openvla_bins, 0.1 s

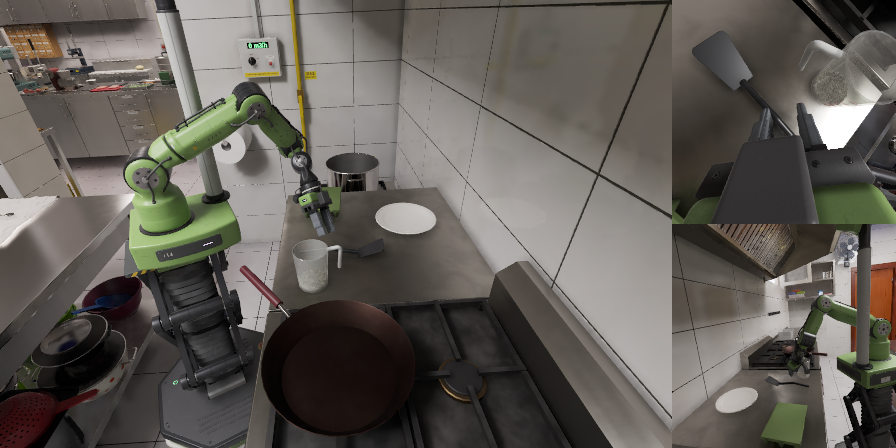R -31 20 1048, 34 94 1, -59 22 -78, 36. Camera 672, -4 -84 -54

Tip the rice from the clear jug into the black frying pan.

129 126 125 126 141 130 98
